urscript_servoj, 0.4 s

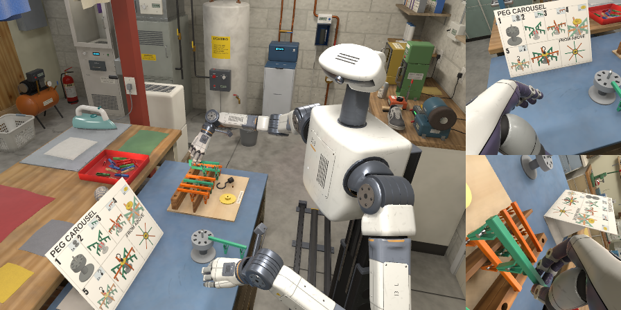R joints -8 60 21 69 100 -75 -115, 439 -620 165, 41 -16 -90, 33 94 -2, 5, tips 15 36 124, 23 57 125, 6 56 125, -10 41 57, -21 40 52. L joints 10 41 -19 127 58 -69 30, 427 122 229, -18 -47 -87, -93 36 0, 96, tips 15 12 123, 21 -106 124, 4 -106 125, -13 -107 122, -28 -104 102. Torso joints 877. Base. Camera 559 777 1016, -18 -84 -51, -98 21 1
servoj([-0.1447, 1.0521, 0.3642, 1.2025, 1.7464, -1.3019, -1.9995]) # right
rq_move(241) # right
set_thumb([0.015, 0.036, 0.124]) # right
set_index([0.023, 0.057, 0.125]) # right
set_middle([0.006, 0.056, 0.125]) # right
set_ring([-0.010, 0.041, 0.057]) # right
set_little([-0.021, 0.040, 0.052]) # right
servoj([0.1718, 0.7201, -0.3337, 2.2099, 1.0167, -1.2024, 0.5201]) # left
rq_move(0) # left
set_thumb([0.015, 0.012, 0.123]) # left
set_index([0.021, -0.106, 0.124]) # left
set_middle([0.004, -0.106, 0.125]) # left
set_ring([-0.013, -0.107, 0.122]) # left
set_little([-0.028, -0.104, 0.102]) # left
set_torso([0.877])
set_base([0.000, 0.000, 0.0000])

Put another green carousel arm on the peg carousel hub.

servoj([-0.0551, 1.0845, 0.1707, 1.4301, 1.7779, -1.4787, -1.9920]) # right
rq_move(255) # right
set_thumb([0.017, 0.049, 0.120]) # right
set_index([0.023, 0.052, 0.123]) # right
set_middle([0.005, 0.050, 0.122]) # right
set_ring([-0.010, 0.043, 0.056]) # right
set_little([-0.021, 0.041, 0.051]) # right
